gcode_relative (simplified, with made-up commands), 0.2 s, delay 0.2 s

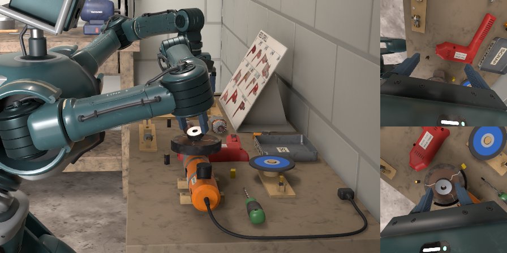R 370 132 934, 21 28 -94, 82 -58 1, 53. L 360 303 964, 0 0 -100, 100 6 0, 110. Base. Camera 337 -1363 1367, 2 96 -28, 100 -1 1

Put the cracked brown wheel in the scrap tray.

T1 G91 G1 X0.6 Y-0.1 Z-1.7
